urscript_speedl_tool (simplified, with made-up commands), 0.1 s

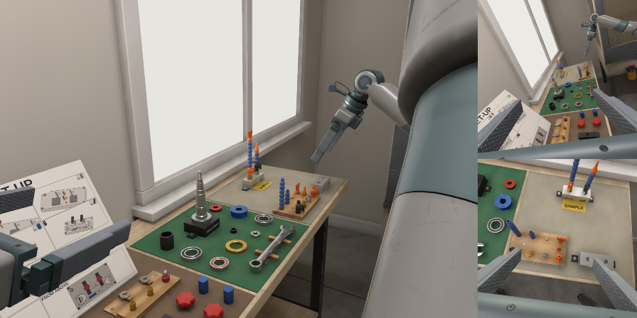R 267 344 1103, -41 88 23, 49 0 87, 128. L -204 194 385, 25 22 94, 94 20 -29, 128. Base. Camera 525, 0 31 95, 100 1 0

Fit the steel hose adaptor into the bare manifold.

right: speedl(in_tool([0.006, 0.005, 0.013, 0.00, 0.00, 0.00]), a=5)
right: rq_move(0)
left: speedl(in_tool([-0.004, -0.010, 0.010, 0.00, 0.00, 0.00]), a=5)
left: rq_move(0)
set_base([-0.003, -0.002, 0.00])
